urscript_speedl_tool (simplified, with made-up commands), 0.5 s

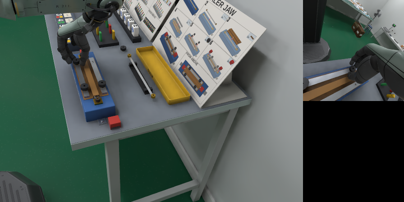R -220 483 710, 0 100 0, -92 0 38, 25, tips 20 35 148, 31 79 150, 8 78 150, -14 51 74. Base. Camera 1361, 5 68 73, 100 -7 0

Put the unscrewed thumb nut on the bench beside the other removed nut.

speedl(in_tool([0.003, 0.002, -0.001, 0.00, 0.00, 1.17]), a=5)
rq_move(198)
set_thumb([0.000, 0.000, 0.000])
set_index([0.000, 0.000, 0.000])
set_middle([0.000, 0.000, 0.000])
set_ring([0.001, -0.003, 0.006])
set_base([0.000, 0.000, 0.000])
